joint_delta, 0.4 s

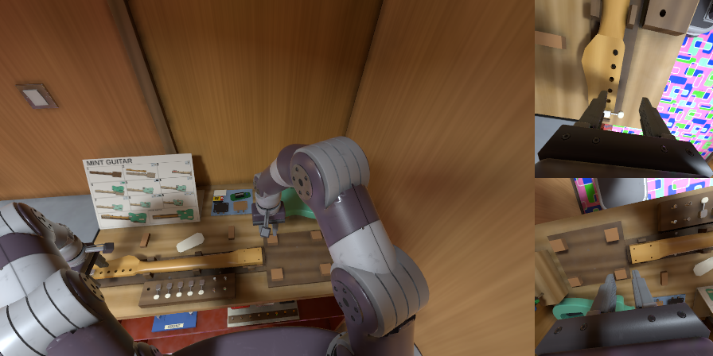R joints -20 27 16 100 0 37 20, 434 -52 200, 0 0 -100, 0 100 0, 30. L joints 44 47 21 77 1 34 46, 396 508 93, 1 0 -100, -100 0 -1, 57. Torso joints 761. Base. Camera 24 -6 841, 71 -8 -70, -10 -99 0

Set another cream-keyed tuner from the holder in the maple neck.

L425374585669490376584500 B500500500
